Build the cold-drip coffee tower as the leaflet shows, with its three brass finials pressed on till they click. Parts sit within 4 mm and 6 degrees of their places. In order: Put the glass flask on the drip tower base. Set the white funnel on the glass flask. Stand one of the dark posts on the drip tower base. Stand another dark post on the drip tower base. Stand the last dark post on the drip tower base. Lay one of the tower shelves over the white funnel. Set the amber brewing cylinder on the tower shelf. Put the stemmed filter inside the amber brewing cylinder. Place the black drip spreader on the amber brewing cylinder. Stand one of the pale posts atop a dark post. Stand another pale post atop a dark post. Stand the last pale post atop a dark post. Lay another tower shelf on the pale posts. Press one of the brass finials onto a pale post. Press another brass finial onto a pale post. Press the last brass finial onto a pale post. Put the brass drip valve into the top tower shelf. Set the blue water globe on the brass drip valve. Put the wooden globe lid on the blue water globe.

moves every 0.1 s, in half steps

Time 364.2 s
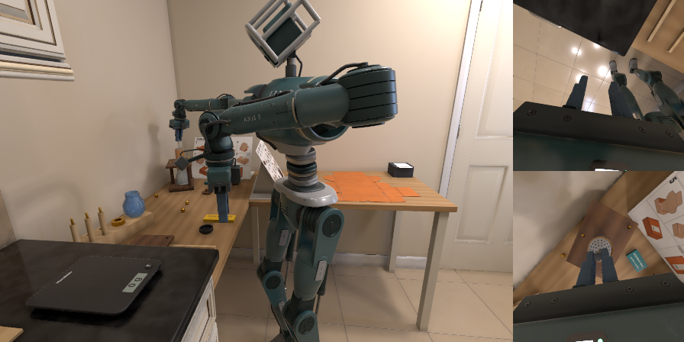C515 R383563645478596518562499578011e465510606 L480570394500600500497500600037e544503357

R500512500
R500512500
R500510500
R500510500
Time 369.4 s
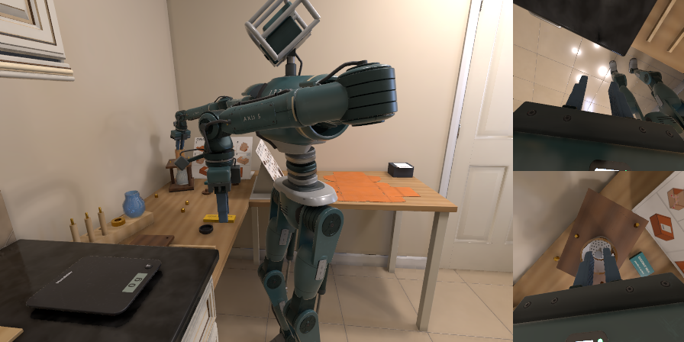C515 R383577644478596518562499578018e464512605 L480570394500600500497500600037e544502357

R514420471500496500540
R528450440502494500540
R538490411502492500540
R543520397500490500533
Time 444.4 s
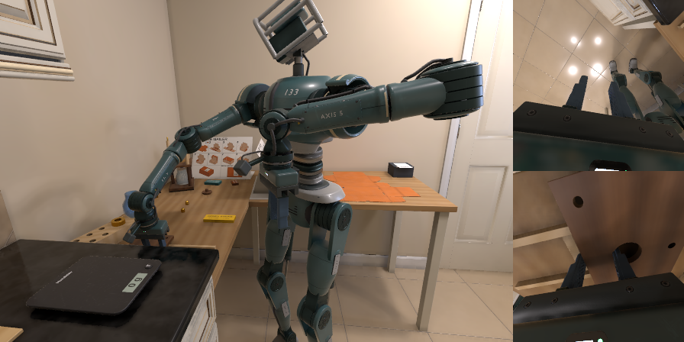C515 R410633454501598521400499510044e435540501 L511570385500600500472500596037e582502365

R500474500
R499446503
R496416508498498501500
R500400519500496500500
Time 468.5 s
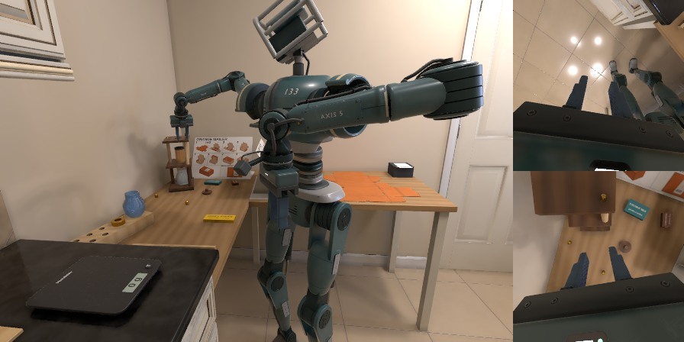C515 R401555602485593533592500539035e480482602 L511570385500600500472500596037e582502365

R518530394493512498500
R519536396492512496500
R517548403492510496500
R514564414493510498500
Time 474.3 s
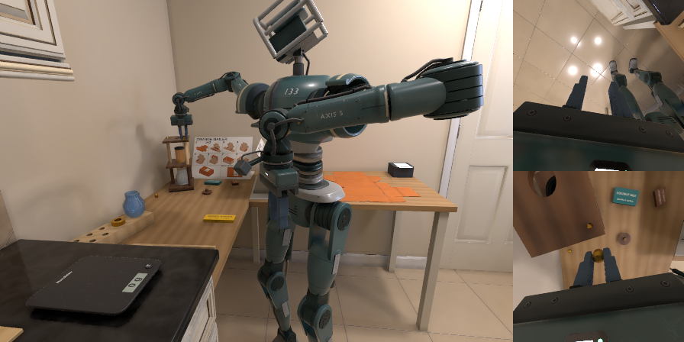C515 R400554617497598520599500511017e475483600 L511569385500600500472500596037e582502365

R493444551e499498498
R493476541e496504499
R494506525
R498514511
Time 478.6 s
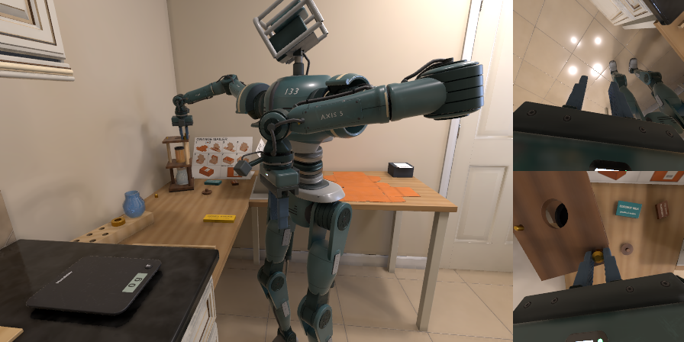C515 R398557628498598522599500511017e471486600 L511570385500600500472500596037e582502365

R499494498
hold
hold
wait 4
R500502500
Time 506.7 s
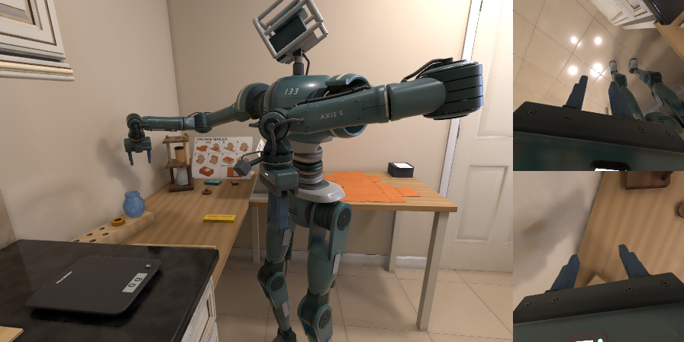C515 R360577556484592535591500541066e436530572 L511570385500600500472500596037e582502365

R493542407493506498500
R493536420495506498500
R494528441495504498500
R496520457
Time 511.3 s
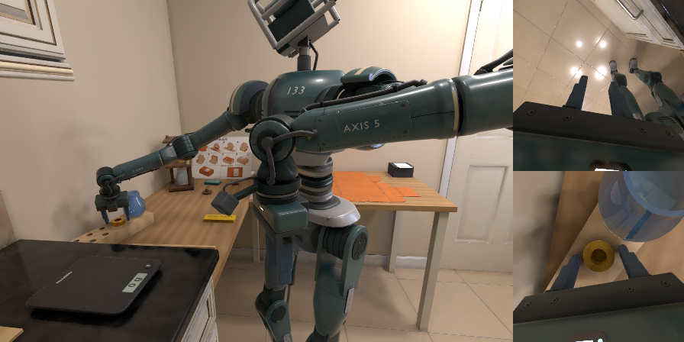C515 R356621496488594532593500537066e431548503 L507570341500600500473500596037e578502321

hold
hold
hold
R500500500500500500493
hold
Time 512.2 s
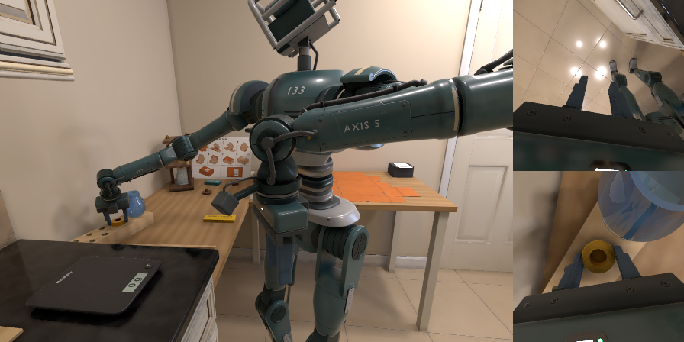C515 R356622496487594532593500537051e431548503 L507570341500600500473500596037e578502321

R500500500500500500493
hold
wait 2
R501476502
R501450502
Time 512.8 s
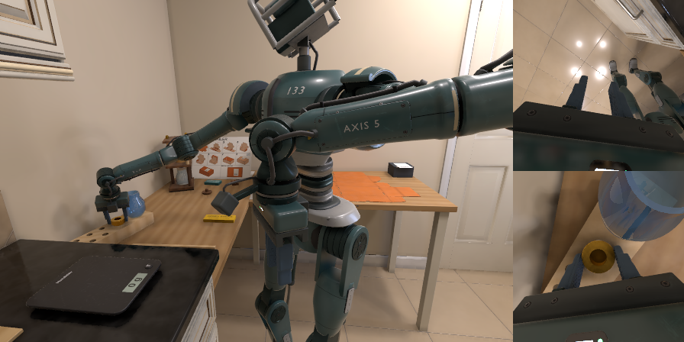C515 R356619496487594532593500537051e431548504 L507570341500600500473500596037e578502321

R501418502
R502400499
R500388500
R500388500
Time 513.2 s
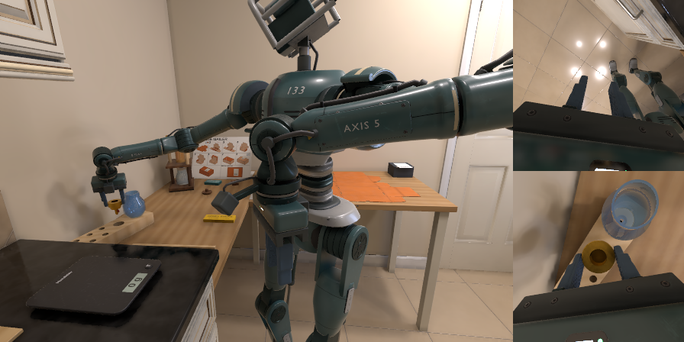C515 R356599496487594532593500537051e430542512 L507570341500600500473500596037e578502321

R500386500
R502388499
R501388502
R501388502
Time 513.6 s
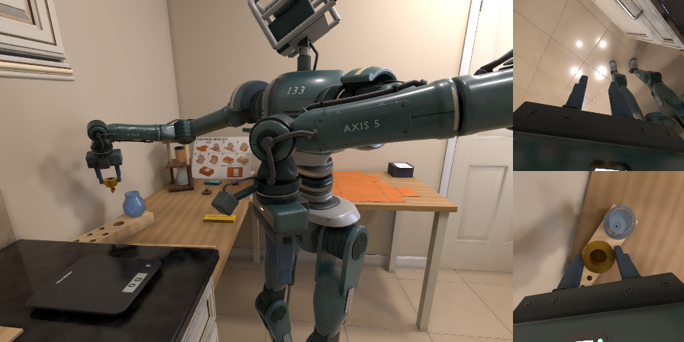C515 R356575496487594532593500537051e428534516 L507570341500600500473500596037e578502321

R500388500e488452502
R500388500e485442501
R503388501e487440498
R503390501e487440492
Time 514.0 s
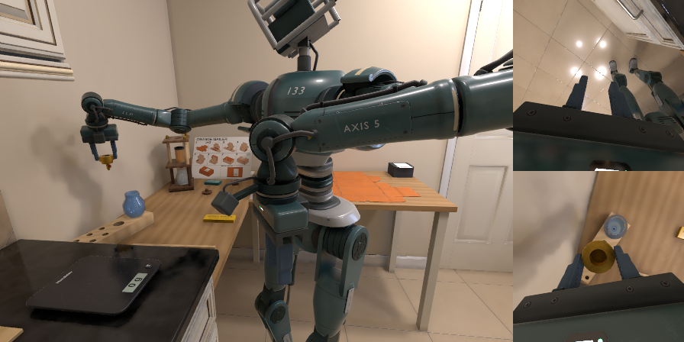C515 R357552496487594532593500537051e426523516 L507570341500600500473500596037e578502321

R500390500e490434491
R499392498e490428491
R499400498e496422489
R500412500e501426491
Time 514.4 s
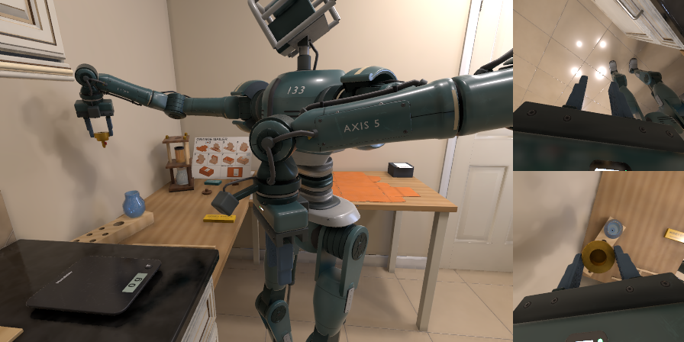C515 R356531496488594532593500537051e424508514 L507570341500600500473500596037e578502321

R501432502e504440494
R501452502e505456496
R500474500
hold
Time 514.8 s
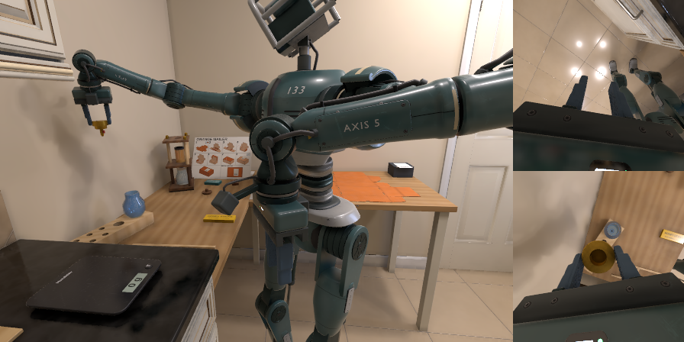C515 R356522496488594532593500537051e424498513 L507570341500600500473500596037e578501321

hold
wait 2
B500499499
B497496494
B493490484
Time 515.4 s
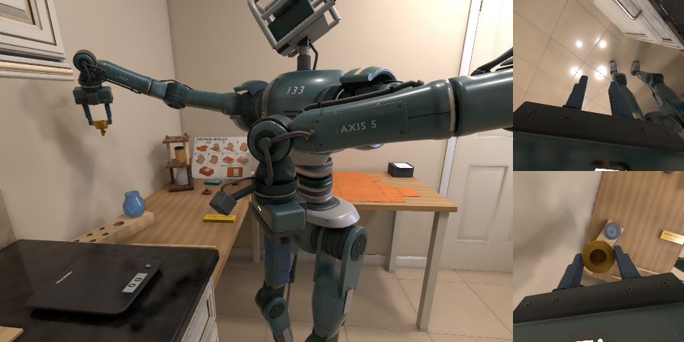C515 R357522499488594532593500536051e425498514 L506570342500600500474500596037e577502321

B488483473
B484477462
B480472454
B478468447
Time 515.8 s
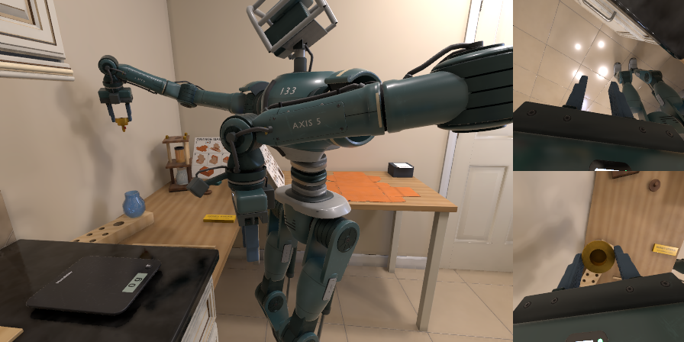C515 R363522532492594533597500525051e432498536 L494570360500600500485500599037e564502329

B476466444
B476466443
B476468445
B479471450
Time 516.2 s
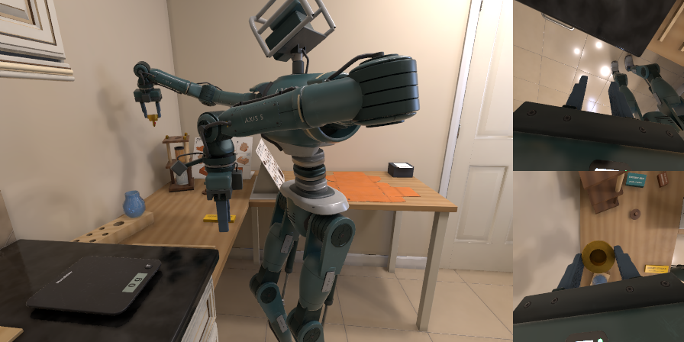C515 R379522578497594534600500509051e447498570 L480569386500600500501500600037e544502344

B482475458
B486480467
B491486478
B496493489
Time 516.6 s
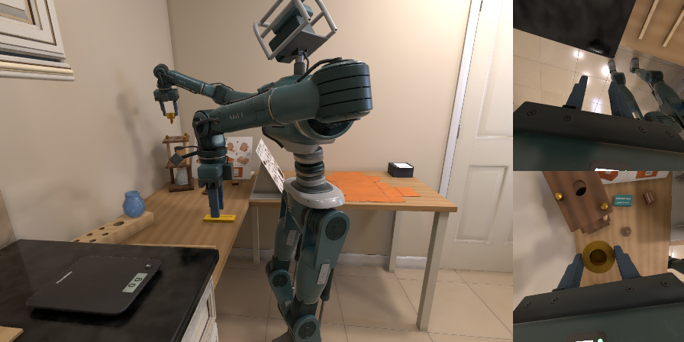C515 R391522601500594534600500500051e460498590 L475569401500600500510500600037e533502355

B502495491
B508490482
B513480468
B515473459
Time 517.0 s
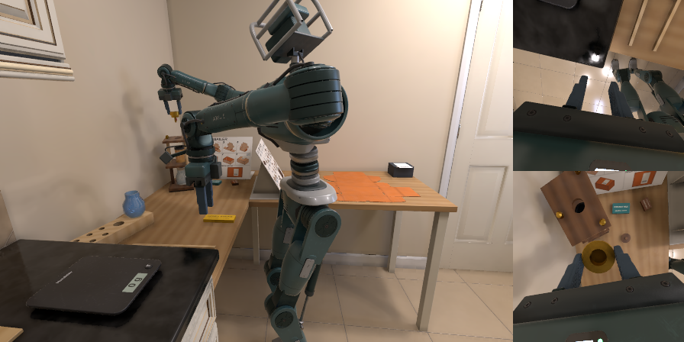C515 R393522613502594535600500494051e461498597 L464570409500600500516500599037e523502360

B516472457
B514476463
B509484475
hold
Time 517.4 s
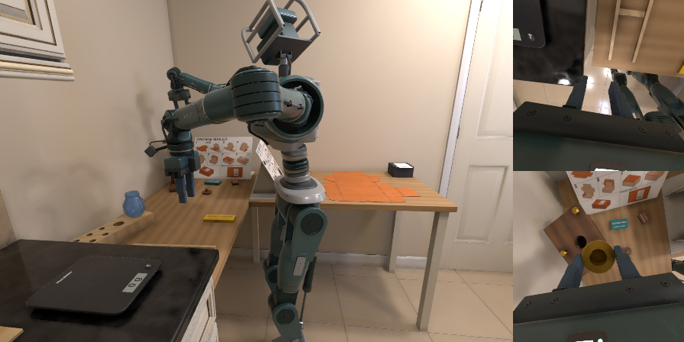C515 R398523636505594533599500484051e465498614 L450570426500600500525500597037e501501371

hold
hold
hold
hold
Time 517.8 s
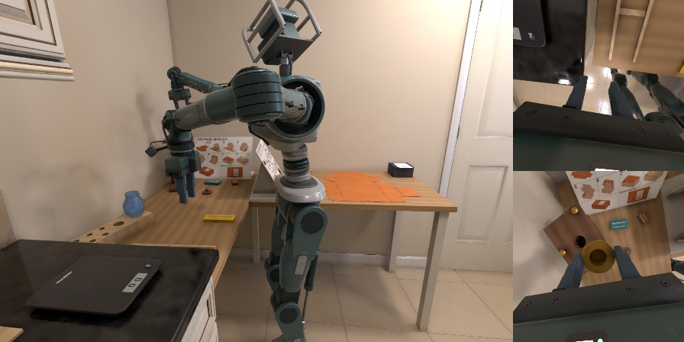C515 R399522634505594534599500485051e466498614 L451570424500600500525500597037e501502371

hold
hold
hold
hold
hold
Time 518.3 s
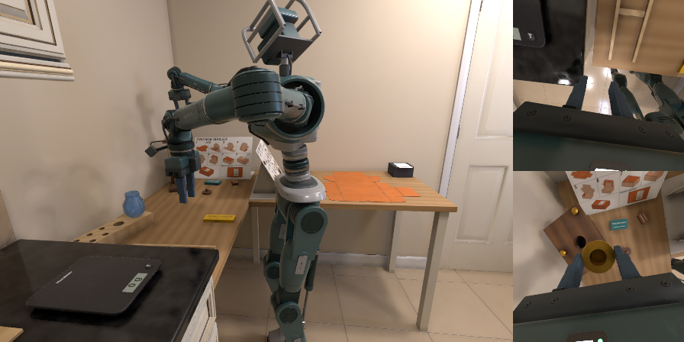C515 R399522635505594534599500484051e466498614 L450570425500600500525500597037e501502371

R497504503500492500500
R493508505500482500500
R489512507500472500500
R485516508500464500500
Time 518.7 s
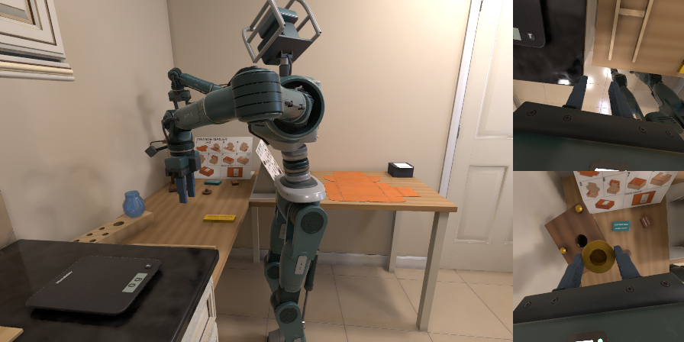C515 R397524636501594534600500496051e467499615 L450570425500600500525500597037e501502371

R484518510500462500500
R485520511502460501500
R484518510502460501500
R484518510500460500500
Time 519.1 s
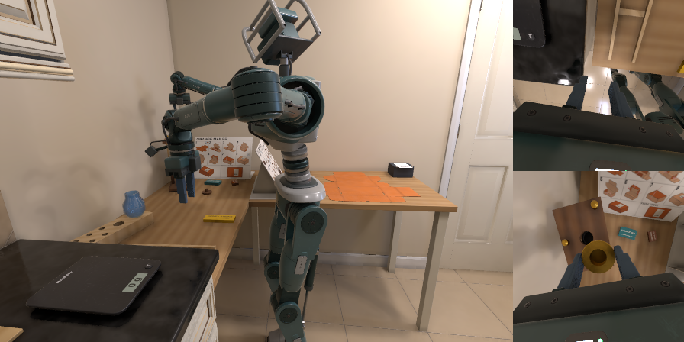C515 R394528638492594534597500524051e470502618 L450570425500600500525500597037e501502371

R484518510500460500500
R484518510500460500500
R485518508499460502500
R485518508499460502500
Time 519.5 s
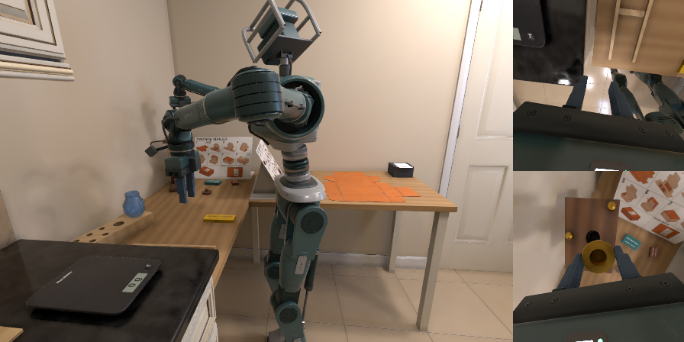C515 R391532640483594529586500551051e472503620 L450570425500600500525500597037e501502371

R485518508502462501500
R485518508502462501500
R485518508500460500500
R485518508500460500500
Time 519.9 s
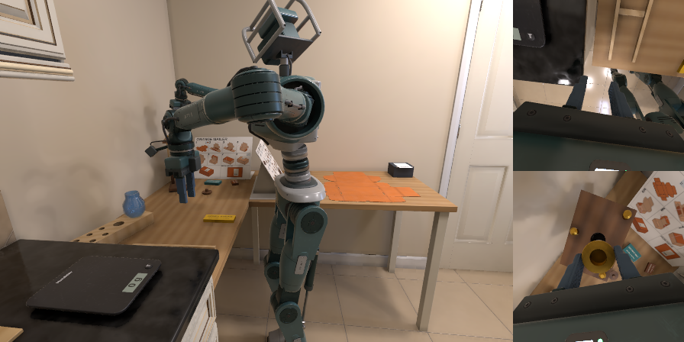C515 R388536642475594523568500573051e473505621 L450570425500600500525500597037e501502371

R485518508502464501500
R485518508502470501500
R484522513500482500500
R483526514
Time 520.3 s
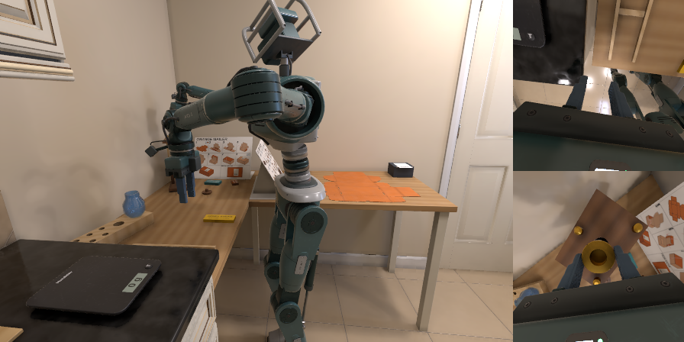C515 R385540644471594518551500586051e472506621 L450570425500600500525500597037e501502371

R487520510
hold
hold
hold
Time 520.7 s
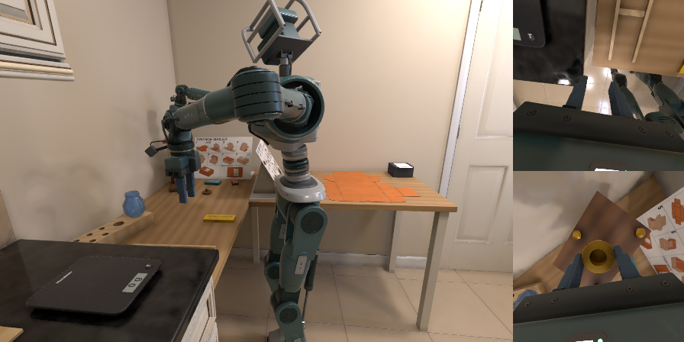C515 R383543645471594518551500586051e471507620 L450570425500600500525500597037e501502371

hold
hold
R500502500
R500508500
R500512500
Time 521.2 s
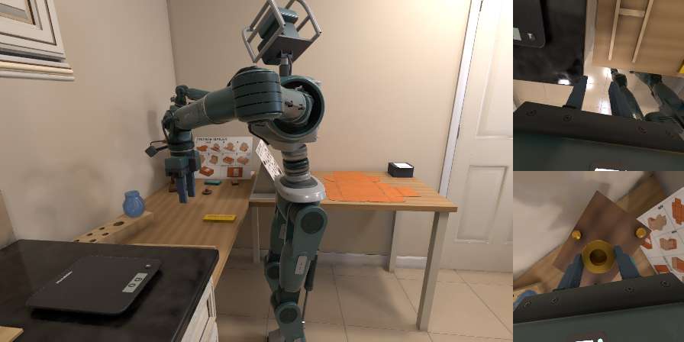C515 R383544645471594518551500586051e471507620 L450570425500600500525500597037e501502371

R500510500501500498500
R500510500
R501512498
R501512498
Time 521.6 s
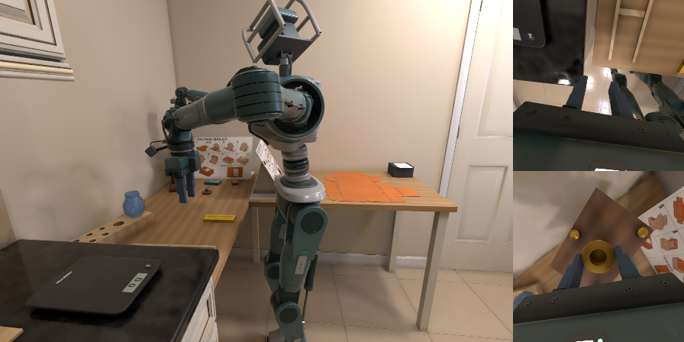C515 R383546645472594518551499586051e471508620 L450570425500600500525500597037e501502371

R500510500
R500508500
R500510500
R500512500
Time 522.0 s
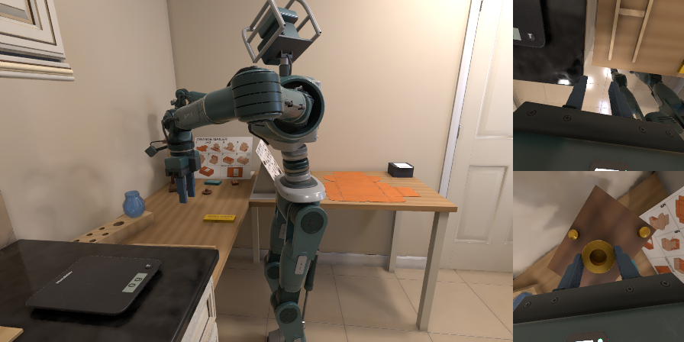C515 R383549645471594518551499586051e471509620 L450570425500600500525500597037e501502371

R500512500
R500510500
R500510500
R500510500
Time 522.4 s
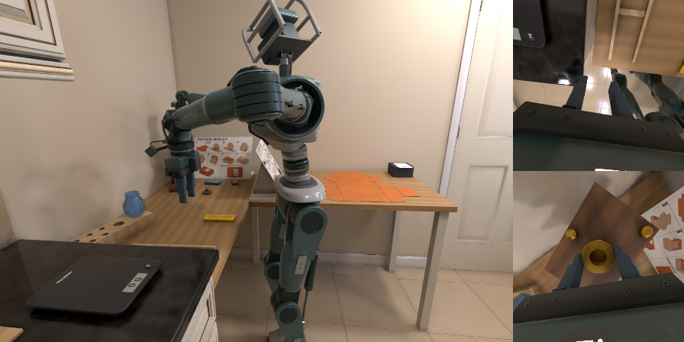C515 R383551645471594518551499586051e471510620 L450570425500600500525500597037e501502371

R500510500
R500510500
R501512498
R501512498
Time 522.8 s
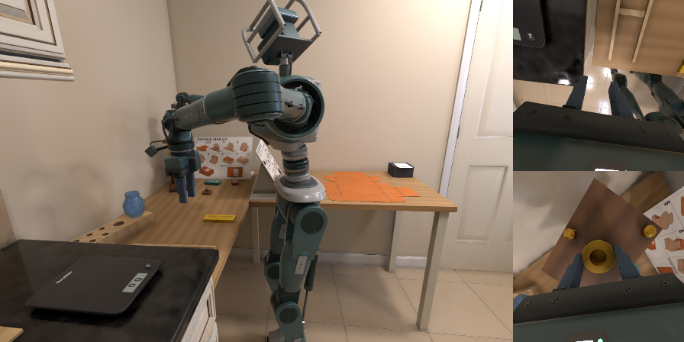C515 R383554645472594518551499586051e472511620 L450570425500600500525500597037e501502371

R500510500
R500510500
R498510499
R500510500
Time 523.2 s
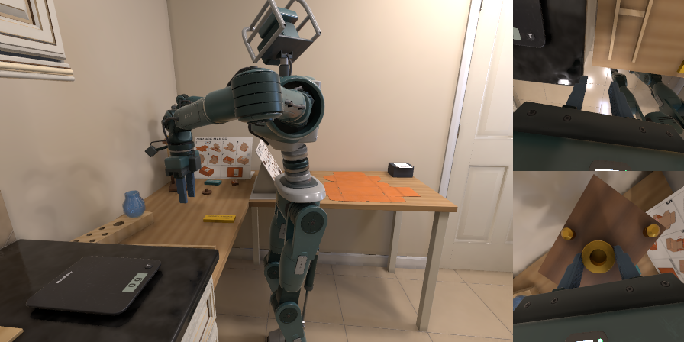C515 R383556645471594518551499586051e472512621 L450570425500600500525500597037e501502371

R500510500
R500510500
R500510500
hold
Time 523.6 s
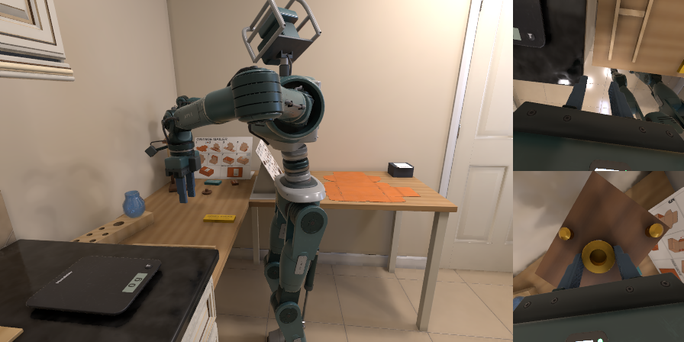C515 R383558645471594518551499586051e472512621 L450570425500600500525500597037e501502371

hold
hold
R500504500500500500518
hold
hold
